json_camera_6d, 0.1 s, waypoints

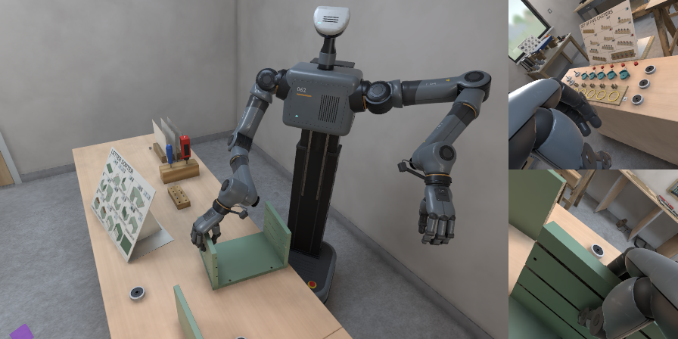R -162 263 1100, -4 86 51, -88 21 -43, 9, tips 20 36 123, 25 62 124, 6 61 123, -14 61 119. L 474 179 875, -5 90 42, 12 -42 90, 31, tips 17 -23 124, 26 -71 124, 6 -70 124, -15 -70 121. Base. Camera 933, 3 -85 -53
{"right": {"position": [-0.162, 0.263, 1.100], "rotation": [0.472, 0.469, -0.747, -0.881, 0.208, -0.426], "gripper": 0.009, "thumb": [0.020, 0.036, 0.123], "index": [0.025, 0.062, 0.124], "middle": [0.006, 0.061, 0.123], "ring": [-0.014, 0.061, 0.119]}, "left": {"position": [0.474, 0.179, 0.875], "rotation": [-0.991, -0.100, 0.090, 0.124, -0.415, 0.901], "gripper": 0.031, "thumb": [0.017, -0.023, 0.124], "index": [0.026, -0.071, 0.124], "middle": [0.006, -0.070, 0.124], "ring": [-0.015, -0.070, 0.121]}, "base": [0.000, 0.000, 0.000]}

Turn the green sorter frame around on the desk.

{"right": {"position": [-0.163, 0.267, 1.104], "rotation": [0.499, 0.470, -0.728, -0.866, 0.229, -0.445], "gripper": 0.000, "thumb": [0.027, 0.078, 0.097], "index": [0.023, 0.035, 0.111], "middle": [0.006, 0.047, 0.116], "ring": [-0.014, 0.057, 0.119]}, "left": {"position": [0.473, 0.179, 0.874], "rotation": [-0.991, -0.100, 0.090, 0.124, -0.416, 0.901], "gripper": 0.031, "thumb": [0.017, -0.023, 0.124], "index": [0.026, -0.071, 0.124], "middle": [0.006, -0.070, 0.124], "ring": [-0.015, -0.070, 0.121]}, "base": [0.000, 0.000, 0.000]}
